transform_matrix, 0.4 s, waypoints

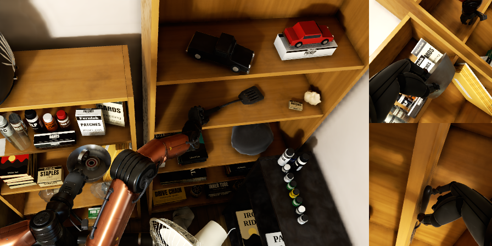R 86 -861 1126, -33 -77 -54, 87 -48 14, 25, tips 12 18 104, 18 84 106, 6 26 70, -9 36 47. L 244 -368 1187, 20 -46 -86, -31 81 -51, 0, tips 12 -33 104, 17 -43 106, 2 -41 105, -10 -46 101. Camera -170 -172 2214, 23 -48 -85, -82 -57 10
right matrix: 0.370 0.867 -0.335 0.086 0.420 -0.478 -0.771 -0.861 -0.828 0.145 -0.541 1.126; gripper: 0.025; thumb: 0.012 0.018 0.104; index: 0.018 0.084 0.106; middle: 0.006 0.026 0.070; ring: -0.009 0.036 0.047
left matrix: -0.931 -0.305 0.202 0.244 -0.365 0.807 -0.464 -0.368 -0.021 -0.506 -0.863 1.187; gripper: 0.000; thumb: 0.012 -0.033 0.104; index: 0.017 -0.043 0.106; middle: 0.002 -0.041 0.105; ring: -0.010 -0.046 0.101

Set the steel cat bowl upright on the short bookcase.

right matrix: 0.368 0.864 -0.344 0.073 0.409 -0.482 -0.775 -0.855 -0.835 0.145 -0.531 1.153; gripper: 0.027; thumb: 0.011 0.017 0.104; index: 0.018 0.089 0.104; middle: 0.006 0.026 0.071; ring: -0.009 0.036 0.048
left matrix: -0.933 -0.296 0.204 0.244 -0.359 0.806 -0.470 -0.368 -0.025 -0.512 -0.859 1.189; thumb: 0.015 -0.065 0.086; index: 0.016 -0.023 0.096; middle: 0.005 -0.032 0.099; ring: -0.010 -0.043 0.100
